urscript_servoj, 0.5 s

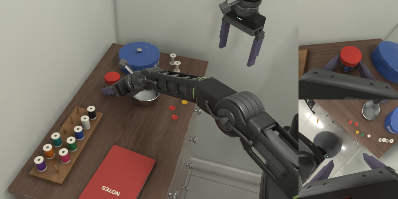R joints 57 -27 38 116 -3 78 105, 332 -320 236, 0 0 -100, 81 -58 0, 110. L joints -43 84 -26 43 -5 15 18, 751 -260 27, 70 -36 -62, -46 -89 -1, 67. Torso joints 577. Camera 343 568 833, 22 -69 -69, -95 -31 1
servoj([0.9986, -0.4632, 0.6597, 2.0200, -0.0449, 1.3661, 1.8276]) # right
rq_move(0) # right
servoj([-0.7508, 1.4705, -0.4480, 0.7584, -0.0864, 0.2590, 0.3107]) # left
rq_move(100) # left
set_torso([0.577])

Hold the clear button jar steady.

servoj([0.9997, -0.4590, 0.6682, 2.0186, -0.0455, 1.3639, 1.8355]) # right
servoj([-0.7653, 1.4219, -0.4444, 0.8055, -0.0889, 0.2610, 0.3034]) # left
rq_move(123) # left
